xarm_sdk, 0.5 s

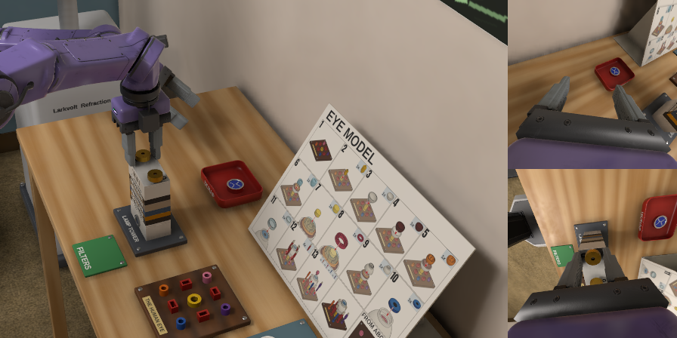R 552 12 159, 0 0 -100, 100 9 0, 39. L 701 181 120, 65 -49 -58, -60 -80 0, 80. Camera 229 -1090 998, 36 71 -60, 91 -41 6
right.set_servo_cartesian([552.5, 11.8, 159.5, 179.9, -0.1, 95.4])
right.set_gripper_position(357)
left.set_servo_cartesian([701.2, 181.2, 120.3, 179.5, -54.7, -36.4])
left.set_gripper_position(727)

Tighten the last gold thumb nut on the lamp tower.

right.set_servo_cartesian([527.4, -6.2, 216.8, 179.9, -0.1, 95.4])
right.set_gripper_position(718)
left.set_servo_cartesian([701.0, 181.4, 120.4, 179.5, -54.6, -36.4])
